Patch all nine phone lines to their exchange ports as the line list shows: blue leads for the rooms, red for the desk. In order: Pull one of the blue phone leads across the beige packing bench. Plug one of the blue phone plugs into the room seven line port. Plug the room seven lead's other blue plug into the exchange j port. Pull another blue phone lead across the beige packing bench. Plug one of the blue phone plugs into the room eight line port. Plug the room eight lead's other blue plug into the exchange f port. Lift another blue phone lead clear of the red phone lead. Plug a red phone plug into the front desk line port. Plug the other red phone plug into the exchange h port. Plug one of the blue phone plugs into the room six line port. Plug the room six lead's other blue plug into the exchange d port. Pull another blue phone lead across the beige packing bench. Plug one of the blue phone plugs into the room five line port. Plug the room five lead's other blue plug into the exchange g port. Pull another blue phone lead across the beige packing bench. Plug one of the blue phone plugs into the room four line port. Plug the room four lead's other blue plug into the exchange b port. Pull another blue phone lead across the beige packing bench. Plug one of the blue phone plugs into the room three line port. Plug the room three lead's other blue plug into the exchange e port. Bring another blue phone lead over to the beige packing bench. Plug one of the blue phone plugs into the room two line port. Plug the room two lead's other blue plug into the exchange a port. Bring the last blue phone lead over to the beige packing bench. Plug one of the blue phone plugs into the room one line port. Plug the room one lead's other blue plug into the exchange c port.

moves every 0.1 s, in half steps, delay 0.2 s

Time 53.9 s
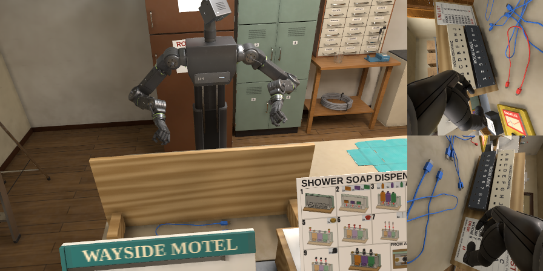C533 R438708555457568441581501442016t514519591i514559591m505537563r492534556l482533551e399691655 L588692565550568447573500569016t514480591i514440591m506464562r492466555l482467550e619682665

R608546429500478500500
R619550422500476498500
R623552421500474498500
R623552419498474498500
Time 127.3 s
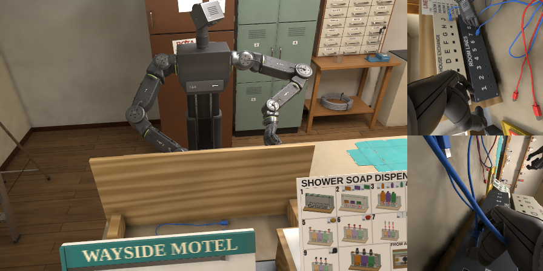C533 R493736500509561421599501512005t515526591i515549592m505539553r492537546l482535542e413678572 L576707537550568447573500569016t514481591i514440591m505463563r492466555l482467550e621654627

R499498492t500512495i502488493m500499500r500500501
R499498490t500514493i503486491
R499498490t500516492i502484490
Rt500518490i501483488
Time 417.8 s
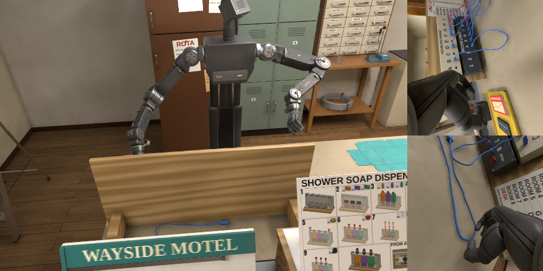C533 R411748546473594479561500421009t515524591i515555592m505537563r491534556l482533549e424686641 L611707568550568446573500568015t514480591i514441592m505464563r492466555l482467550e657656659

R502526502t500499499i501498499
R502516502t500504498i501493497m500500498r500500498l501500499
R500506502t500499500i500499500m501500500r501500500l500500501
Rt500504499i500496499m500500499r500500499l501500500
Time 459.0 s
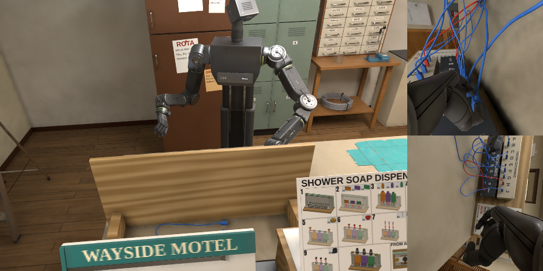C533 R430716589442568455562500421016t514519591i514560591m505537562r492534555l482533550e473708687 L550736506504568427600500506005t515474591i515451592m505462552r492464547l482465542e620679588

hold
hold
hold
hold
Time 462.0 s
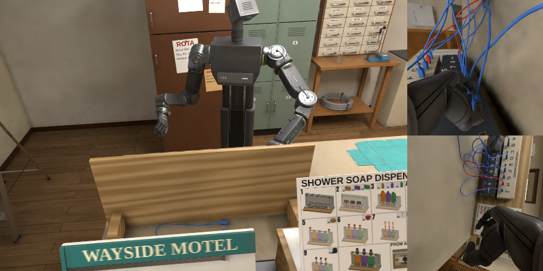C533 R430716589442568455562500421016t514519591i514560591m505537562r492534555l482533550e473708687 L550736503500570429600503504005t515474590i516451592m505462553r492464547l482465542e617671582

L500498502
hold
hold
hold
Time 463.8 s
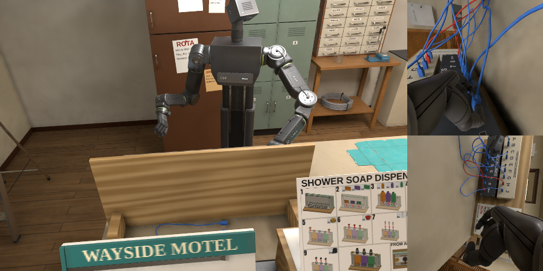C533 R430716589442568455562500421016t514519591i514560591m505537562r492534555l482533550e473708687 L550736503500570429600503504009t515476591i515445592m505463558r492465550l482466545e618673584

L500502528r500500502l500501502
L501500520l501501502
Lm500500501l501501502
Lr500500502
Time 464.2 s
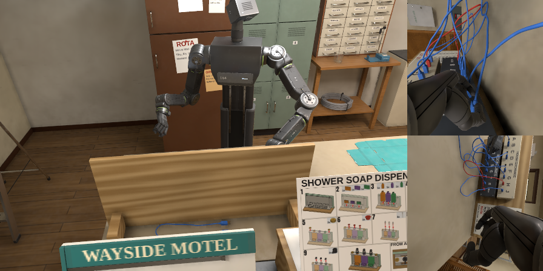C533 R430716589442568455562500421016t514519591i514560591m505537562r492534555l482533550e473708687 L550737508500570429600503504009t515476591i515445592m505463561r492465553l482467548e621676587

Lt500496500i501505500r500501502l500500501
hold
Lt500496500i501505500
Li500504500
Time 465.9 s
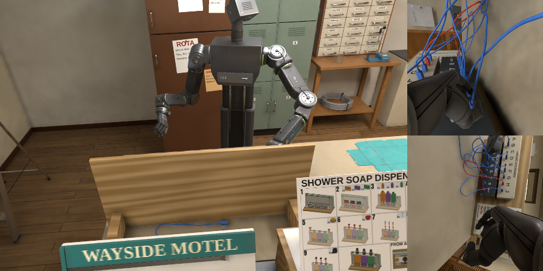C533 R430716590442568455562500421016t514519591i514560591m505537562r492534555l482533550e473708687 L550737504500570429600503503000t517468588i516455590m505464557r492467551l482467547e618673584

Li500504499m500500497r500500498
Lt498496499r500499498l500499498
Li500503499m500499498
L501496494t498497500i500502500m500499500
L500496500t498501501i499498501m500499503r500500502l500500501
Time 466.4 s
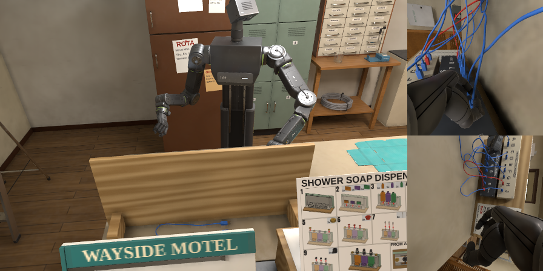C533 R430716590442568455562500421016t514519591i514560591m505537562r492534555l482533550e473708687 L550737504500570429600503503000t517468589i516456590m505463554r492466549l482466544e617672583

L501492506t498506502i499492502m500500504r500501503l500501505
L500488514t498508502i499490502m500501507r500500506l500501504
L498480530t498508501i499490501m500500504
L497472554i499495501m500500505l500500501
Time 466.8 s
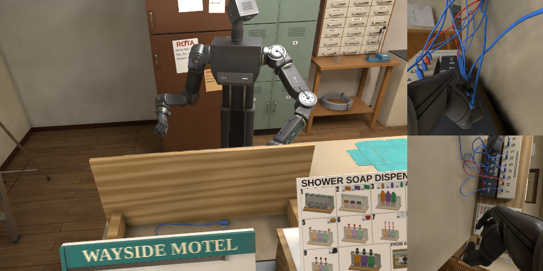C533 R430716589442568455562500421016t514519591i514560591m505537562r492534555l482533550e473708687 L550737504500570429600503504003t516472590i515449591m505463558r492467552l482467547e619674585

L496468578t499502500r500500502l500500501
L500468599i500501500
L514468609500494500500t500504500i500497499l500500502
L543460604498486500500
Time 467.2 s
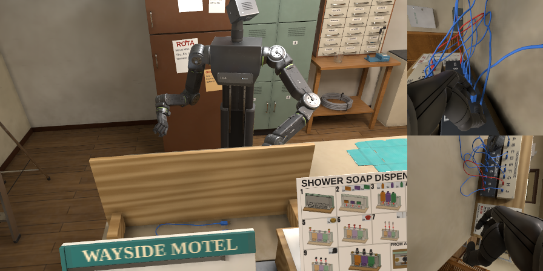C533 R430716589442568455562500421016t514519591i514560591m505537562r492534555l482533550e473708687 L549732516500570429600503504011t514477590i514444592m505463562r492466555l482467548e626680593

L576450588498476498500t500503500
L604440568498468498500
L622436552498464498500
L629434545498462498500
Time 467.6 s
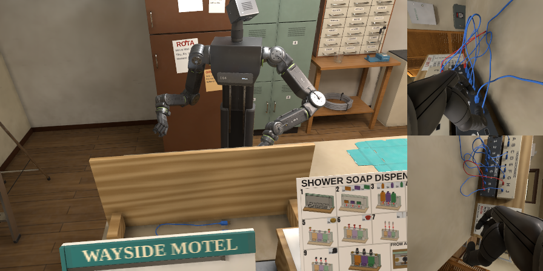C533 R430716589442568455562500421016t514519591i514560591m505537562r492534555l482533550e473708687 L560724532509570429599502515016t514480590i514441591m505463562r492466555l482467550e639682608

L628436540499460496500
L624436540499462496500
L608444536499466496500
L583456529499474496500
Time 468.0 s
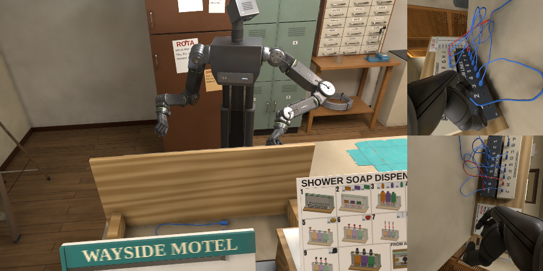C533 R430716589442568455562500421016t514519591i514560591m505537562r492534555l482533550e473708687 L583713539526569432593501537016t514480590i514441591m505463562r492466555l482467550e654672619

L552472519498482498500
L527486509
hold
hold
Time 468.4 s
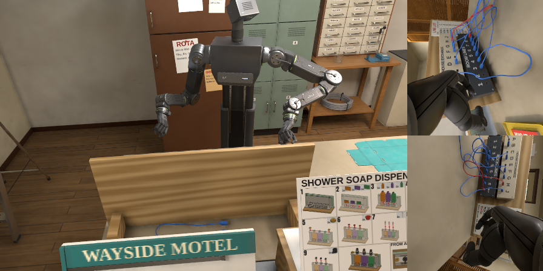C533 R430716589442568455562500421016t514519591i514560591m505537562r492534555l482533550e473708687 L594707543535568436588501548016t514480590i514441591m505463562r492466555l482467550e660662623

hold
hold
B500495502
B500486505
B501476509
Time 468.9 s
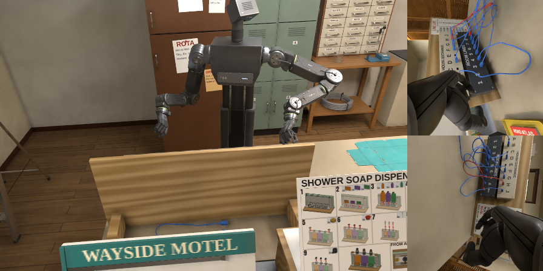C533 R430716589442568455562500421016t514519591i514560591m505537562r492534555l482533550e472708687 L595707543535568436587501549016t514480590i514441591m505463562r492466555l482467550e660662624

B501466513
B501456517
B502448520
B503441523
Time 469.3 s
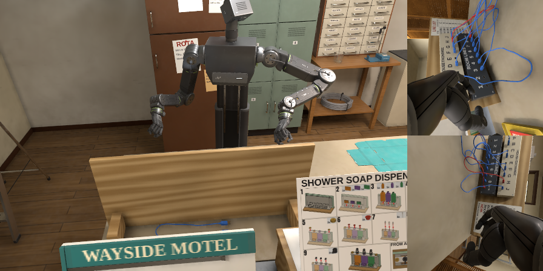C533 R419716587444568453565500424016t514519591i514560591m505537562r492534555l482533550e458708687 L586707548537568437586501552016t514480590i514441591m505463562r492466555l482467550e648662630

B503436524
B502433526
B503432526
B503432526
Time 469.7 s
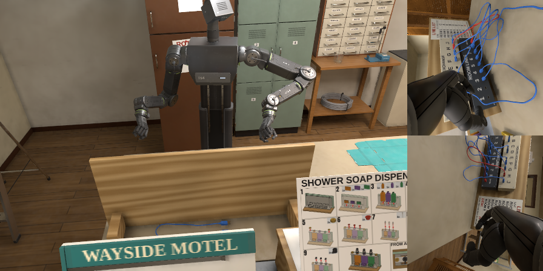C533 R399716582448568449570500429016t514519591i514560591m505537562r492534555l482533550e431708684 L568707555542568440582501558016t514480590i514441591m505463562r492466555l482467550e624662641

B503434526
B502437525
B502443522
B502450519
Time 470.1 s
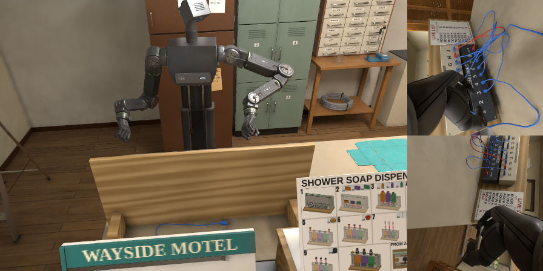C533 R378716575452568445575500434016t514519591i514560591m505537562r492534555l482533550e402708680 L549707561547568443577501564016t514480590i514441591m505463562r492466555l482467550e598662652

B502458516
B501466513
B501476509
B500488505
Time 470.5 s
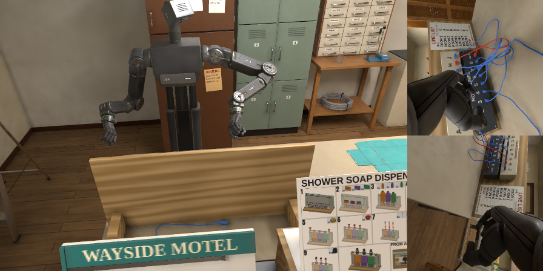C533 R364716570455568443578500438016t514519591i514560591m505537562r492534555l482533550e383708675 L535707564549568446574500568016t514480590i514441591m505463562r492466555l482467550e581662657

hold
hold
hold
hold
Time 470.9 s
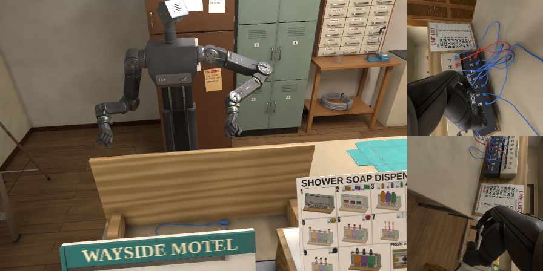C533 R363716569455568442579500439016t514519591i514560591m505537562r492534555l482533550e380708675 L534707565550568446573501568016t514480590i514441591m505463562r492466555l482467550e578662658

hold
L499502506500492500500
L509510511500484500500
L520526519500468500500
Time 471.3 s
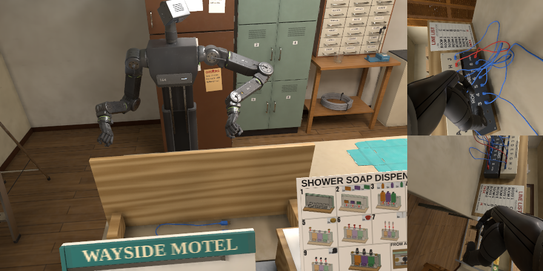C533 R363716569455568442579500439016t514519591i514560591m505537562r492534555l482533550e380708675 L534707565550568447572501569016t514480590i514441591m505463562r492466555l482467550e578662658

L527536526500454500500
L532544530500442498500
L534548535500436498500
L536550535500434498500
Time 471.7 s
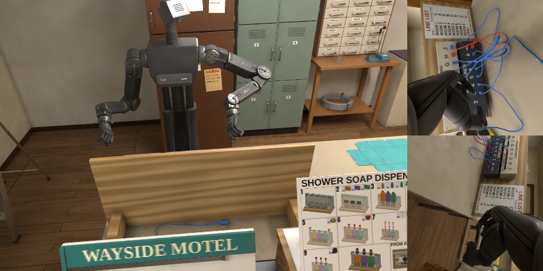C533 R363716569455568442579500439016t514519591i514560591m505537562r492534555l482533550e380708675 L539713569561568460554501584016t514480590i514441591m505463562r492466555l482467550e574670660

L538550535500434498500
L534548531500436500500e414606525
L535546529500436500500e358642553
L538554533500434498500e319648560
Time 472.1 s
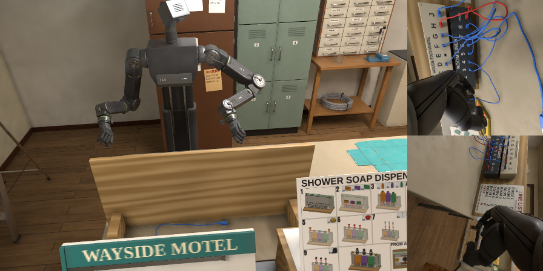C533 R363716569455568442579500439016t514519591i514560591m505537562r492534555l482533550e380708675 L545721575571568486519501598016t514480590i514441591m505463562r492466555l482467550e565684662

L543564540502434496500e315620543
L539578539502440496500e338582522
L530588530502450498500e364554505
L520580521502468498500e401532500
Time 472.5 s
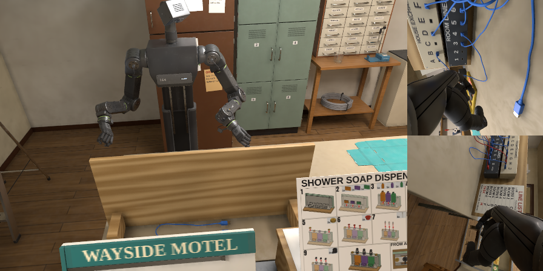C533 R363716569455568442579500439016t514519591i514560591m505537562r492534555l482533550e380708675 L552732581571569513481500598016t514480590i514441591m505463562r492466555l482467550e536706670

L509560511e436518498
L501534506500494498500e466510500
L499516504e484504500
L500504502
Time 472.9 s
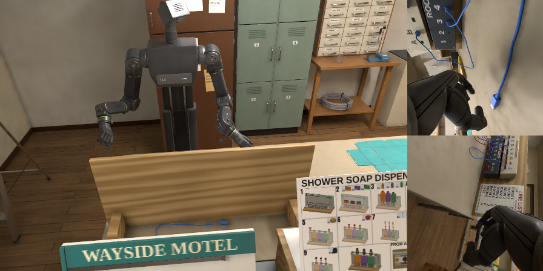C533 R363716569455568442579500439016t514519591i514560591m505537562r492534555l482533550e380708675 L555743584569568524467499594016t514480590i514441591m505463562r492466555l482467550e523710670

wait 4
L500500500
hold
hold
L502498500
hold
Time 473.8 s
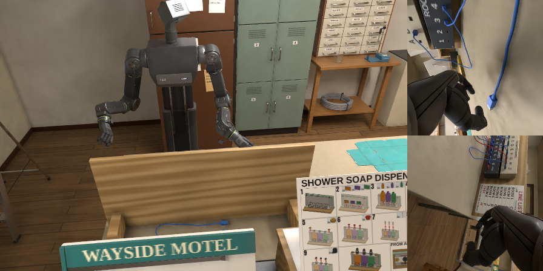C533 R363716569455568442579500439016t514519591i514560591m505537562r492534555l482533550e380708675 L555744583569568525467500594016t514480590i514441591m505463562r492466555l482467550e522710670

hold
L504506502500502500500
L507514505500504500500
L513526510500508500500e500500516
L517536510498508500500e500498518
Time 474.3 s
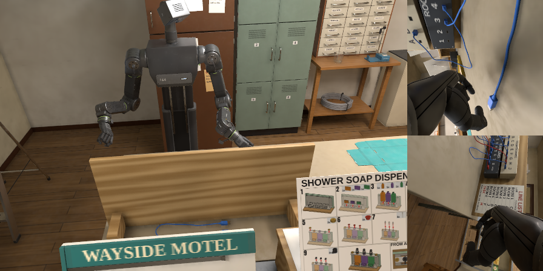C533 R363716569455568442579500439016t514519591i514560591m505537562r492534555l482533550e380708675 L555744583569568524467500594016t514480590i514441591m505463562r492466555l482467550e523710670

L515540510498508502500e500498514
L509536507
L503526504
L502516502
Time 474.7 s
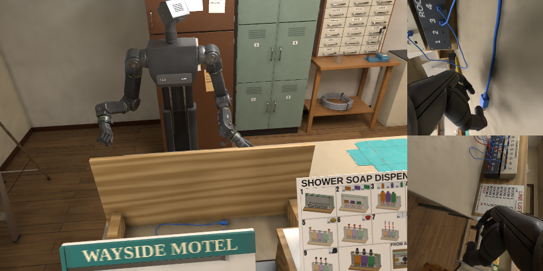C533 R363716569455568442579500439016t514519591i514560591m505537562r492534555l482533550e380708675 L558750585570568521471500596016t514480590i514441591m505463562r492466555l482467550e523710672

L500508502
hold
hold
hold
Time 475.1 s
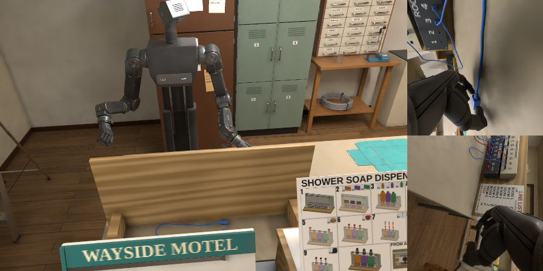C533 R363716569455568442579500439016t514519591i514560591m505537562r492534555l482533550e380708675 L558753585570569520472500596016t514480590i514441591m505463562r492466555l482467550e523710672

Lt500495500i500504500
hold
Li500504501
Li501504501
Lt501499500i501505500
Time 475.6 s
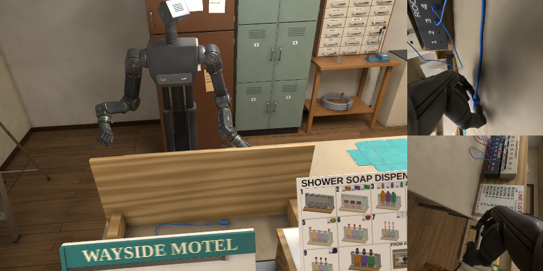C533 R363716569455568442579500439016t514519591i514560591m505537562r492534555l482533550e380708675 L558753585570569520472500596010t514476590i514445591m505463562r492466555l482467550e523710672

Lt501498500i501505500
Lt500498500i500505500
Lt500497500i500501500
Lt500494497i501507496m500500499r500500499l501500499
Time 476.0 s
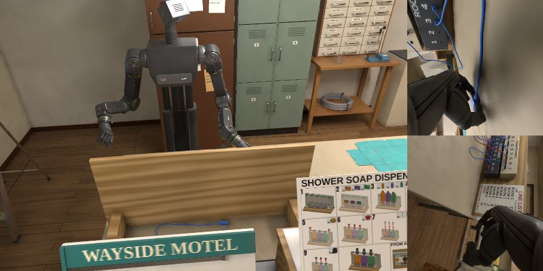C533 R363716569455568442579500439016t514519591i514560591m505537562r492534555l482533550e380708675 L558753585570569520472500596006t515475591i515449592m505463562r492466555l482467550e523710672

Lt502487493i503513491m500500497r500500497l501500498
Lt501491495i502510494
Lt501490496i502511495m500500497l501500498
Lm500500497r499500498l500500498
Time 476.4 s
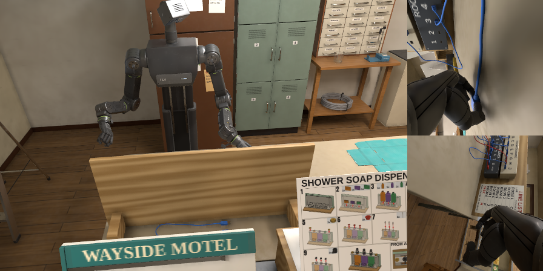C533 R363716569455568442579500439016t514519591i514560591m505537562r492534555l482533550e380708675 L558753585570569520472500596004t515473590i515450591m505463560r492466553l483467548e523710672

Lr499500498
Lt501491495i502510494m500500497r500500498l500500498
Lt501491496r500500498
L502494500t501492496i502509495m500500498r500500498l500499498
L500484502m500500498r500500498
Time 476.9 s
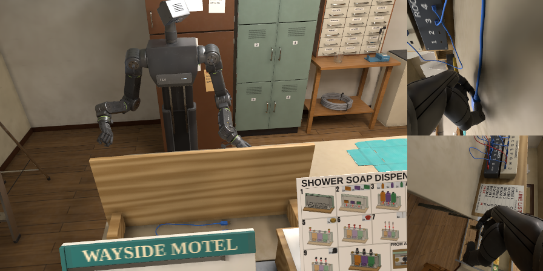C533 R363716569455568442579500439016t514519591i514560591m505537562r492534555l482533550e380708675 L558753585570569520472500596004t515474590i515450592m506463556r492466551l482467546e523710672

L499464496500506500500m500500498r500499498l500499498
L491442489500518498500i501508495
L487438476500534498500t500493497m500499498l500499499
L482450467500548500500
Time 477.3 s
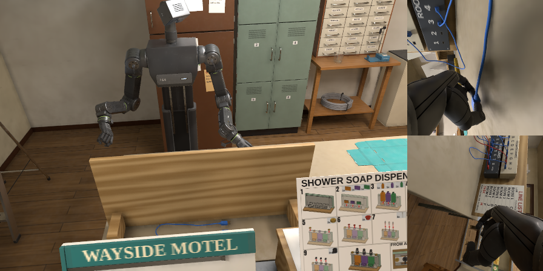C533 R363716569455568442579500439016t514519591i514560591m505537562r492534555l482533550e380708675 L557748584571568518476500597004t515474590i515450592m506463554r492466548l482466544e524709673

L479470459500558500500t501491496i502510495r500499499l500499499
L477484457500562500500t501489495i502511494
L477490457500564500500t502487493i503513492
L477492457500564502500t501485492i503514491r499499499
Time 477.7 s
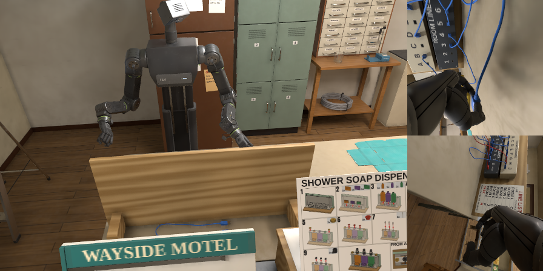C533 R363716569455568442579500439016t514519591i514560591m505537562r492534555l482533550e380708675 L554741577573568495507500600005t515474590i515451592m506462552r492465547l482465543e534706675

L477492455500564502500t502484492i504515490
L478492453498564502500t502483491i504516489
L479490455498564502500t502484491
L479490455500564502500i504515490
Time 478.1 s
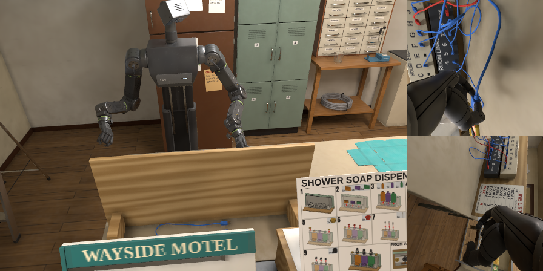C533 R363716569455568442579500439016t514519591i514560591m505537562r492534555l482533550e380708675 L550740568566568469543500590005t515474590i515451592m506462552r491464547l482465543e548698673

L479484455500564502500
L479480457500564502500
L479470459500564502500t501485492i503514491
L476456463500564502500
